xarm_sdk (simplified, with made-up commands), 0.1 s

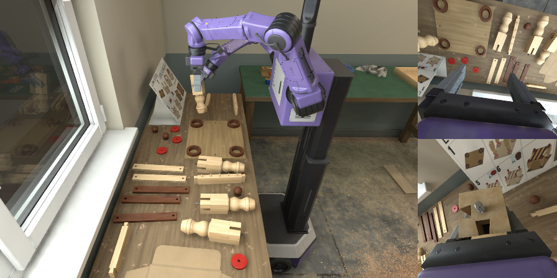R 512 -270 239, 60 11 -79, -22 -93 -30, 62. L 481 94 420, 0 0 -100, 0 100 0, 94. Base. Camera 411 1128 897, 2 -80 -60, -100 -2 0
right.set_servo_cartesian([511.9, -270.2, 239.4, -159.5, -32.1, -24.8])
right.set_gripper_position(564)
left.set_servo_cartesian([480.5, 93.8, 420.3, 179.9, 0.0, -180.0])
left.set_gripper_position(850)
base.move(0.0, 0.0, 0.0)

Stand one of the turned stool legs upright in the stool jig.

right.set_servo_cartesian([519.4, -229.7, 243.9, -172.5, -42.4, -8.6])
right.set_gripper_position(380)
left.set_servo_cartesian([480.1, 94.0, 420.4, 180.0, 0.0, -180.0])
base.move(0.1, 0.0, 0.0)
